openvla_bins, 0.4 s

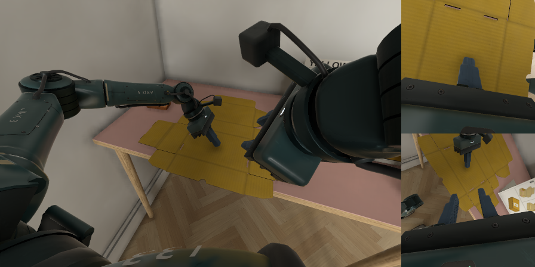R 92 1 264, -9 10 99, 57 -81 14, 38. L 56 32 581, 55 74 38, -34 62 -71, 0. Base. Head 24 41. Camera 435, 0 -76 -66

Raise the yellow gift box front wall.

125 176 189 136 167 84 89 128 133 132 128 128 128 0 128 128 128 128 128
